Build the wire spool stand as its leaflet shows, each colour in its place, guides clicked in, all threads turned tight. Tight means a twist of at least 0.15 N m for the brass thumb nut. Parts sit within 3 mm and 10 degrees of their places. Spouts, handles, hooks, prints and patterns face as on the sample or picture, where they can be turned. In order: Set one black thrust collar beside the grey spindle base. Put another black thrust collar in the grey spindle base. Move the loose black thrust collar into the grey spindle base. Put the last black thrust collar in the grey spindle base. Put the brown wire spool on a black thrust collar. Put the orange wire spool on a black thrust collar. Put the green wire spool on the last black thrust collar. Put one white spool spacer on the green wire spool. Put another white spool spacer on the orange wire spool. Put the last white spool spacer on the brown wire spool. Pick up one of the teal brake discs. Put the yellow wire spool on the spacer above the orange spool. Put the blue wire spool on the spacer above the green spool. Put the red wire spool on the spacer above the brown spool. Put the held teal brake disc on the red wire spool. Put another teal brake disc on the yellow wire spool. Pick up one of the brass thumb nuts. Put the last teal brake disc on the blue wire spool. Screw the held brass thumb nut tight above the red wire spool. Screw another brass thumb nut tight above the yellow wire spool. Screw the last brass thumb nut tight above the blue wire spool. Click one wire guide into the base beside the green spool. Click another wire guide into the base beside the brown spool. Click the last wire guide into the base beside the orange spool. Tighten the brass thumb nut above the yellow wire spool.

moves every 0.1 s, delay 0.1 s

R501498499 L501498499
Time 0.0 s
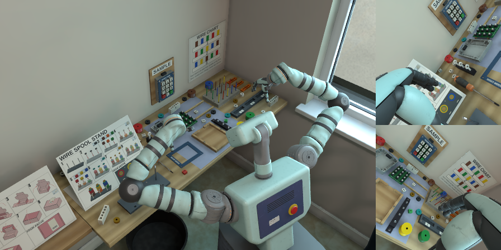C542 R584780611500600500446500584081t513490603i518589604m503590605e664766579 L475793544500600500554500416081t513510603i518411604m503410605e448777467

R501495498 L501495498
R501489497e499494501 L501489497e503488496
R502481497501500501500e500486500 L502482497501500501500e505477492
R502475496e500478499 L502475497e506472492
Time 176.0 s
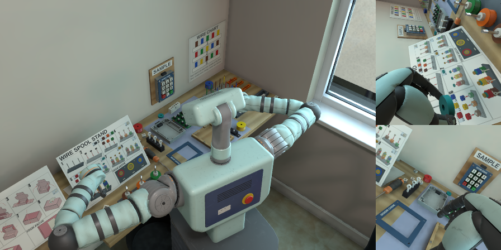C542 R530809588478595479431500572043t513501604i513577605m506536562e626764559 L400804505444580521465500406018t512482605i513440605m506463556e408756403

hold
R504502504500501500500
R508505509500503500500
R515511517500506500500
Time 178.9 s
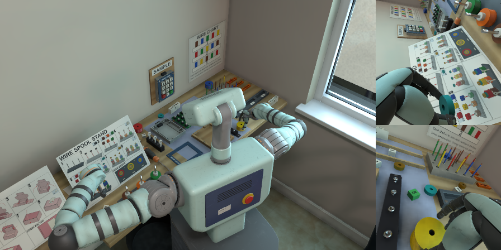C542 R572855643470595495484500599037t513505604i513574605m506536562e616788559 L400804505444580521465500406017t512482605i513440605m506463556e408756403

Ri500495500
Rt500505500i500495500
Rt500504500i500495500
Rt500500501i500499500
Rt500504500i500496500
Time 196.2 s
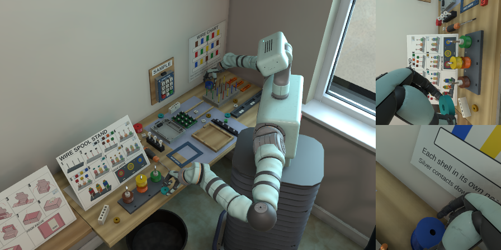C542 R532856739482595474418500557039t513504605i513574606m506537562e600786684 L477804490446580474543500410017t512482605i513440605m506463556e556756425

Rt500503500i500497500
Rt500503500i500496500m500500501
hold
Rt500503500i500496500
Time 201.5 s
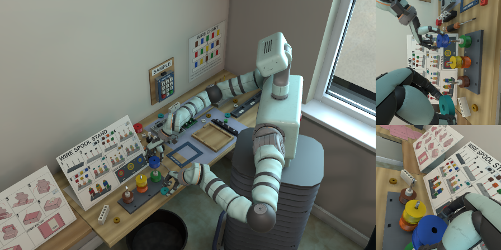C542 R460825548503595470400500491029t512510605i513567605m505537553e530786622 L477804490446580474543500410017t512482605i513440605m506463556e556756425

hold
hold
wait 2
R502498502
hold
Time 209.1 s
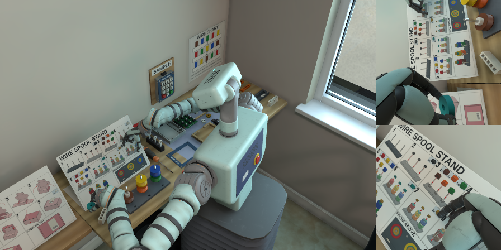C542 R437819566484595473413499549043t512501605i512577606m505537562e523790612 L408804471441580491515500401017t512482605i513440605m506463556e465756386

R537508536500515499500
R536508537500516500500e538501517
R536509538500516500500
R534509539500516499500
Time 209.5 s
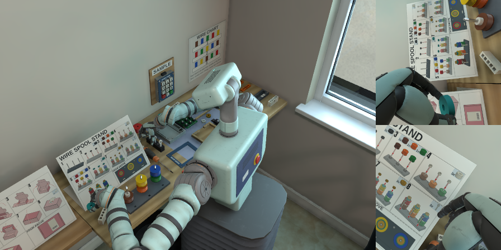C542 R453823582478595478427499568043t512501605i512577606m505537562e540791620 L408804471441580491515500401017t512482605i513440605m506463556e465755386

R527509540500517499500
R519509541500518500500
R509509541500518500500
R500509541500517500500
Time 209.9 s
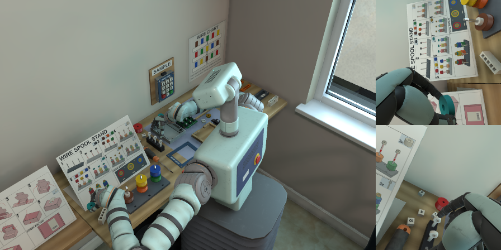C542 R461827601473595483448500585043t512501605i512577606m505537562e551791622 L408804471441580491515500401017t512482605i513440605m506463556e465755386

R489509540500517500500e491501498
R480509539501518500500e479502496
R472508537501517500500e471503492
R467507535501516500500e465502489
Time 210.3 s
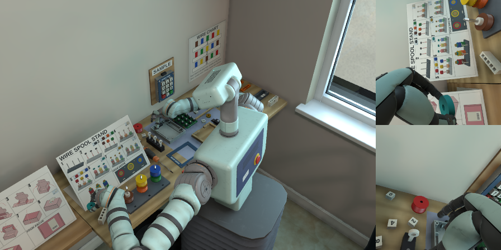C542 R452832618470595491471500596043t512501605i512577606m505537562e544792620 L408804471441580491515500401017t512482605i513440605m506463556e465755386

R465507534501516500500e461499487
R465508533501515500500
R468511530500513501500
R473517526501511501500
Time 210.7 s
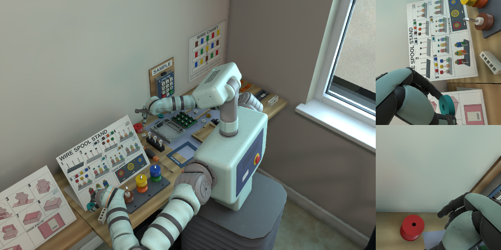C542 R437837633470595497494501600043t512501605i512577606m505537562e527791614 L408804471441580491515500401017t512482605i513440605m506463556e465755386

R481525518501508501500
R490529510501505501500
R496523504
R499515500
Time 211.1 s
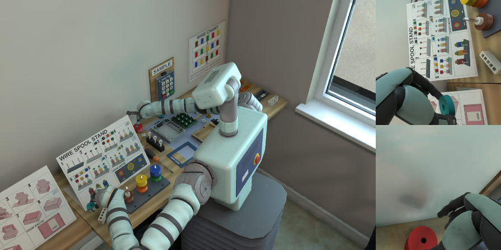C542 R431849639469595501503500600043t512501605i512577606m505537562e518792607 L408804471441580491515500401017t512482605i513440605m506463556e466756386

R500507499
hold
hold
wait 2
R502503500t500502500i500499500
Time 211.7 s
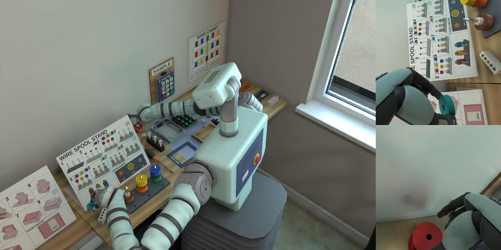C542 R431851639469595501502500600043t512501605i512577606m505537562e517793606 L408804471441580491515500401017t512482605i513440605m506463556e465755386

R503508500i500498500
R503510500t501506500i501494500m500500498
R502509500t500503500i500497500m500499500
R501505500t500503500i500496500m500500501
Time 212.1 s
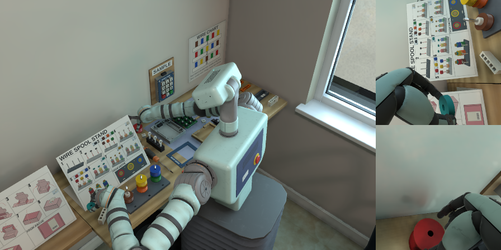C542 R431855639469595501502500600037t513505605i513573606m505537561e516794604 L408804471441580491515500401017t512482605i513440605m506463556e465755386

R501501500t500503500i500496500m500500501
hold
Rt500503500i500496500
Rt500503500i500496500
Rt500501500i500499500
R501499500t500505500i500495500m500500499
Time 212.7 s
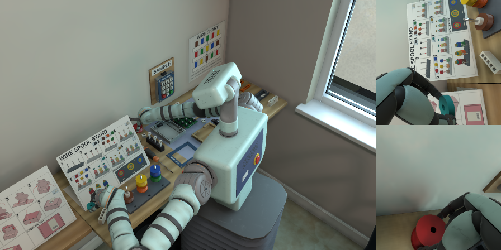C542 R431856639469595501502500600032t513508605i513569606m505537562e516794604 L408804471441580491515500401017t512482605i513440605m506463556e465755386

Rt501509499i501491499m500500497
R501498500t501510499i501490499
R502492500t501512499i501488499m500500497
R502484500m500500497
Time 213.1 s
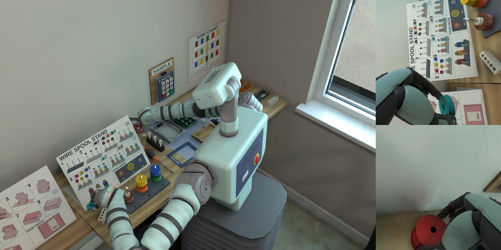C542 R431855639469595501502500600030t513509604i513568606m505537559e516794604 L408804471441580491515500401017t512482605i513440605m506463556e465756386

R504473499e507492513
R506462495500498500500m500500497
R513456489500495500500
R520457482499492500500
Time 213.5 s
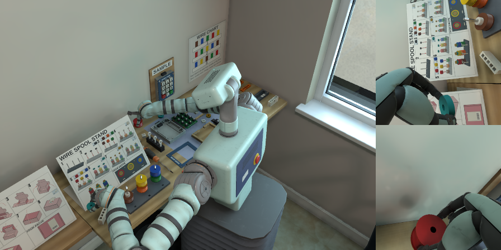C542 R434840636469595500499499600030t513509605i513568606m505537556e523791611 L408804471441580491515500401017t512482605i513440605m506463556e466756386

R528467474499488500500m500500498
R535479468500485500500e538501518
R538488465500484499500e540500516
R538494463499484499500m500501498e538500512
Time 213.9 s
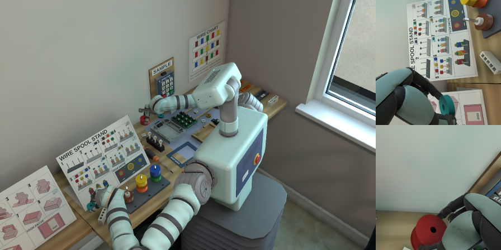C542 R448830623469595494478499598030t513509605i513568606m505537554e540792619 L408804471441580491515500401017t512482605i513440605m506463556e466756386

R536495461499483499500e534499509
R532495459499482499500e529499506
R525495456499481500500e520499504
R517495454499481500500
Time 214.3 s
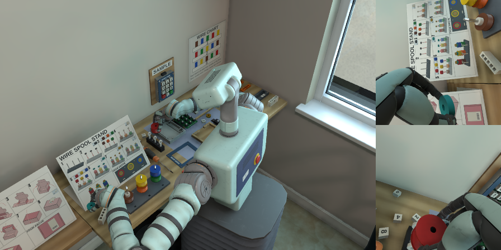C542 R461828605472595486453499588031t513509605i513568606m505538552e552791622 L408804471441580491515500401017t512482605i513440605m506463556e465755386

R508494453500482499500
R500494452500482499500
R491494450499482500500
R485494450499482500500
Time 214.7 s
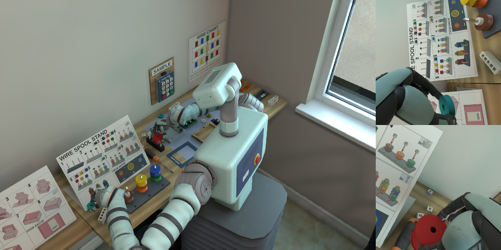C542 R462826583477595479431499572031t513509605i513568606m505538552e548794620 L408804471441580490515500401017t512482605i513440605m506463556e465755386

R481494451499482500500e466503488
R478494452499483500500e463501486
R478494453500484500500e463501483
R478494453500484500500e464501481
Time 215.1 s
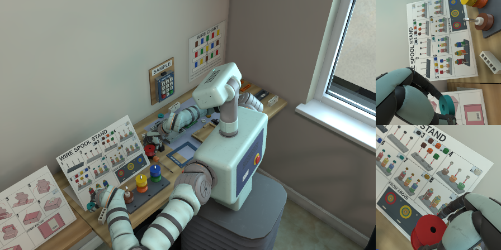C542 R452824562484595474415500552031t513509605i513568606m505538552e531796613 L408804471441580490515500401017t512482605i513440605m506463556e465755386

R478494453499483501500e465499480
R478494453499483501500
R477493453499484500500
R478493453499484500500
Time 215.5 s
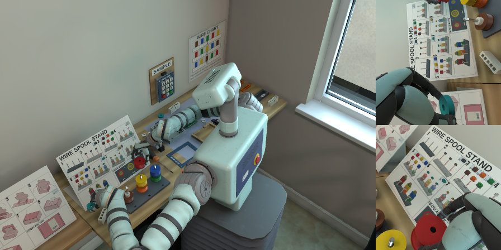C542 R442823540492595471404500529031t513509605i513568606m505538552e516795603 L408804471441580490515500401017t512482605i513440605m506463556e465755386

R479494455499484501500
R480495457499485501500
R484498466500488501500
R489503477500492501500
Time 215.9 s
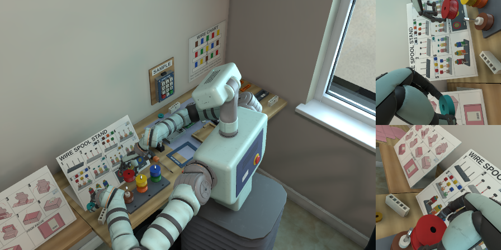C542 R433822522498595470400500507031t513509605i513568606m505538552e504792591 L408804471441580491515500401017t512482605i513440605m506463556e465755386

R494507488499496500500
R499510496499498500500
R501506500
hold
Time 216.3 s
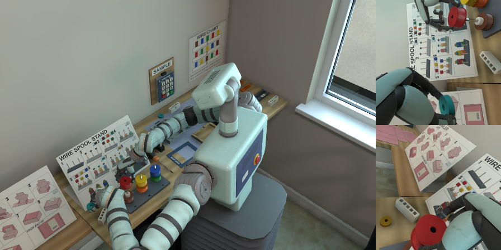C542 R431825518500595469400500502031t513509605i513568606m505538552e503793588 L408804471441580491515500401017t512482605i513440605m506463556e465755386

hold
R501501500
R501503500
R501504500
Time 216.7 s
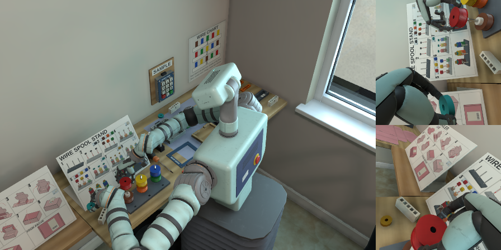C542 R431826518500595469400500502031t513509605i513568606m505538552e503793588 L408804471441580491515500401017t512482605i513440605m506463556e465755386

R501505501
R501507501
R502510500
R502517500
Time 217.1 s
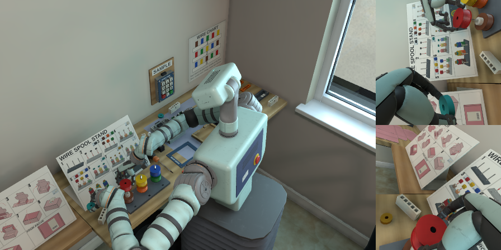C542 R431831518500595469400500502031t513509605i513568606m505538552e504795587 L408804471441580491515500401017t512482605i513440605m506463556e465755386

R501522501
R501519501e503506497
R501512500t500509499i500491499e502503498
R502506500t500503500i500497500e501502498
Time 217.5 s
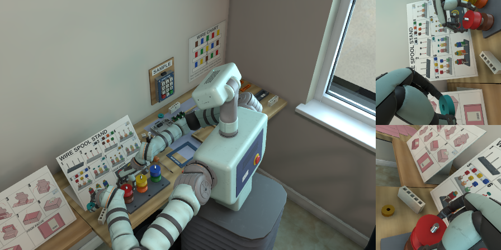C542 R431839518499595469400500502031t513509604i513568606m505538552e506798586 L408804471441580491515500401017t512482605i513440605m506463556e465755386

Rt500499500i500501500
R501499501t500499500
Rt500498500i500502500
Rt500498500i500502500
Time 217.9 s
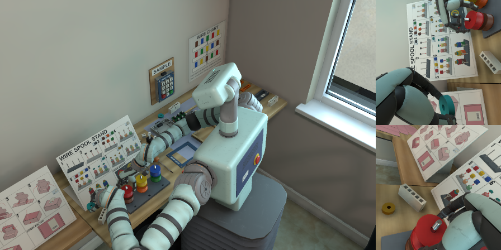C542 R431840518499595469400500502034t513507604i512570606m505538552e506799586 L408804471441580491515500401017t512482605i513440605m506463556e465755386

Rt500495500i500506500m500500502
Rt500496500m500499505
Rt500498500
Rm500500505e505509494
R502498499m500500505e514525482
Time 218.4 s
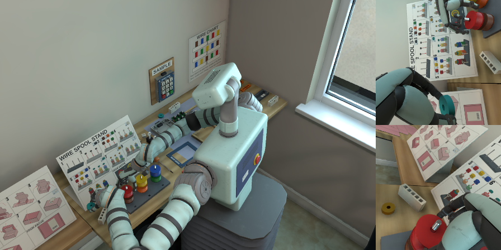C542 R431840518499595469400500502040t512503605i512575606m505537557e507800585 L408804471441580491515500401017t512482605i513440605m506463556e465755386

Rm500500504e520534471
R501499500m500500503e521534464
Re521529460
Re519524456
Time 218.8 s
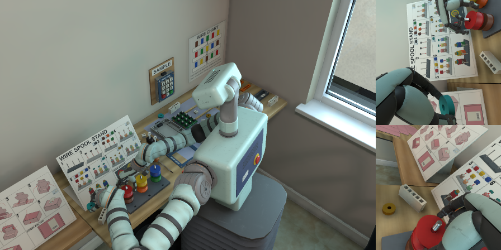C542 R431840518500595469400501502040t513503605i512575606m505537562e516814570 L408804471441580491515500401017t512482605i513440605m506463556e465755386

Re514515464
hold
hold
hold
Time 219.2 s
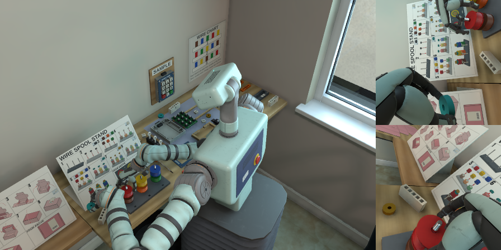C542 R431840518500595469400500502040t513503605i512575606m505537562e520818561 L408804470441580491515500401017t512482605i513440605m506463556e465755386

R502493501 L503500504500502500500
R502485502t500502500i500499500e495496506 L506502508500505500500
R504475507500501501500t500504500i500497500e492492518 L510505515500508500500
R507470514500502501500t500504500e491490528 L514508522500512500500
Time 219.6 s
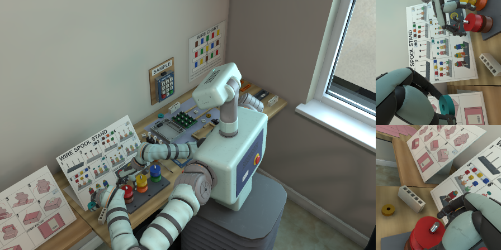C542 R431836519499595469400500503039t513504605i512575606m505537562e518817565 L409805473440580494510500401017t512482605i513440605m506463556e463755387

R512476525500504500500t500504500i500497500e496489540 L517510527500515500500t501493498i501506499
R517485536500505500500t500504500i500497500e504488550 L518511530500517500500t501492498i501507499
R520494543500505500500i500497500e516492547 L519511531500518500500t501491498i501508499m500499499
R522501547499506499500t501500500i500499500e527503532 L519512531501518500500t501490498i501510498m500499498
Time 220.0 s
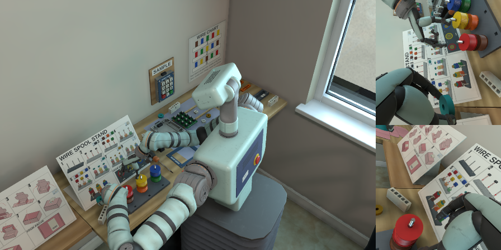C542 R437827532496595470400499509032t513509604i513571606m505537562e521813584 L416811486440580507487499401017t513481605i513440606m506463556e456759392

R523503548499506499500t500505500i500495500m500500499 L519512531501518500500t500489498i501511498
R523503548500506500500t500501500i500499500m500499500 L519512530500518500500t501488497i502512497m500500498
R522503549501507500500t500505500i501496500m500500499 L518511530500518500500
R522503549500507499500t500498500i500501500m500500501 L518511531500518499500e485525520
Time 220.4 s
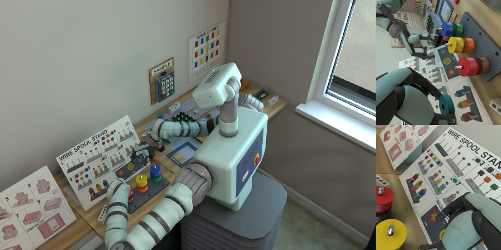C542 R446829553493595470402499519028t513512605i513568606m505537562e535815595 L424817500444579524460499408017t513481604i513440606m506462554e449769400

R522503548500506499500t500498500 L517511530500517499500i501512497e486525523
R522504548500506500500 L516511527500516500500t500490498i500510498e486519523
R523503548500507500500 L514512522500513500500t501489498i501511498e490516519
R524503548500507500500 L510513516500509500500i501512497e494515515
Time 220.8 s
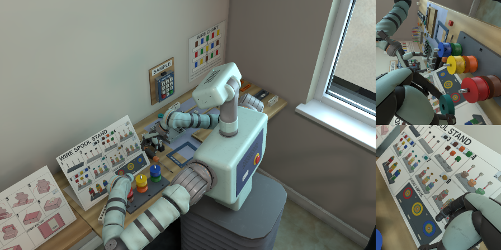C542 R455831574491595470404500528029t513511605i513568606m505537563e551813604 L431823513452580537439500421017t513481604i513440606m506463553e443779409

R525503546501506500500 L506513508t501492498i501509498e498511509
R527503545501507500500 L503512502500501500500t500495499i500506499e501509504
R529503543500507500500 L501506500m500500502
R530503542500507500500 Li501505499
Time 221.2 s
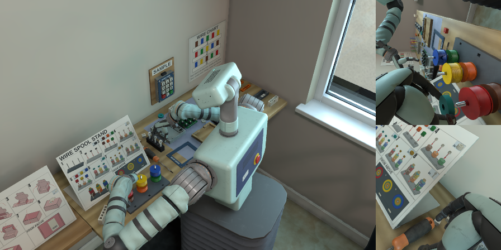C542 R466833595488595471408499538030t513510605i513568606m505537563e567808610 L432829516454580540434500425018t513482604i512440606m506463553e443783411

R532503541500507500500
R535503539501507499500e536489502
R537503537501507499500e536489499
R539504535500507500500e537487497
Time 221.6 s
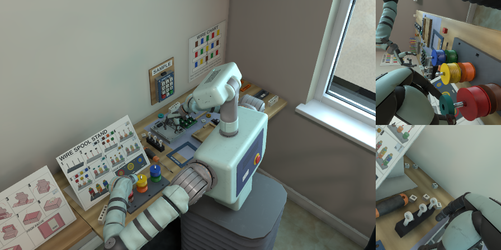C542 R481834613485595473412500548030t513510605i513568606m505537563e584803611 L433829517454580540434500425018t513481604i513440606m506463555e443783411

R540503533500506500500e536485495
R541503531500506500500
R543503530501507500500
R543503530501507500500 L501499499
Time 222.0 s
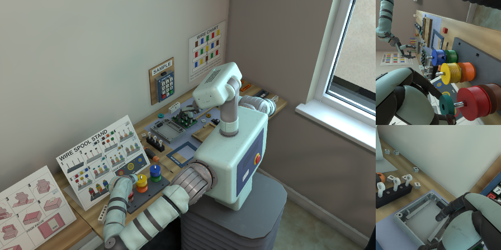C542 R499836628482595474417499556030t513510605i513568606m505537563e600796608 L433829516454580540434500425018t513481604i513440606m506463555e443783411

R543503530500506499500
R543503530500507499500e524488489
R543503529500507500500e521492487
R543504529500506500500
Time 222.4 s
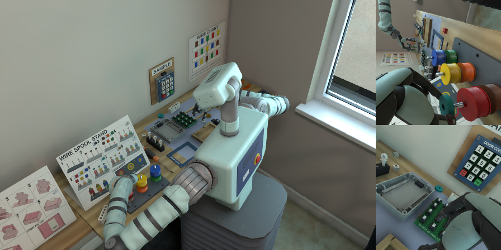C542 R518838642480595476423500564030t513510605i513568606m505537563e611790604 L433829516454580540434500425018t513481604i513440606m506463555e443783411

R543503529501506499500
R543503529501507499500
R543503529500507500500
R543504529500507500500
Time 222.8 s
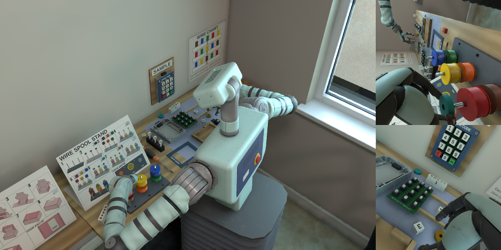C542 R537840655478595479430500571030t513510605i513568606m505537563e617786600 L433829516454580539434500425018t513481604i513440606m506463555e443783412

R540508527501506500500e502506494
R536514524501506499500e497512495
R526523517500504499500e492516497
R515529510500502500500
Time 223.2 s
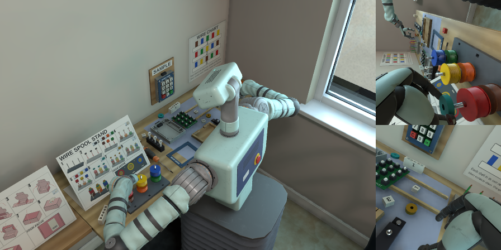C542 R554845667476595481437500577030t513510605i513568606m505537563e616791598 L433829516454580539434500425018t513481604i513440606m506463555e443783411

R507525504
R502516501501501499500
R500507499
hold
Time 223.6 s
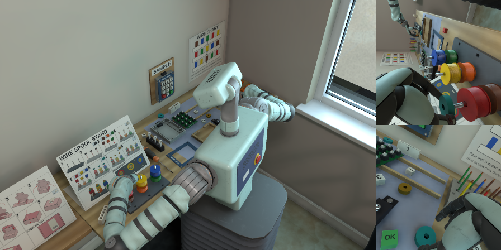C542 R556856669475595481438499578030t513510605i513568606m505537563e613796597 L433829517454580539434500425018t513481604i513440606m506463555e443783411

hold
hold
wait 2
R500498499 L500499499
R499498498 L499499498
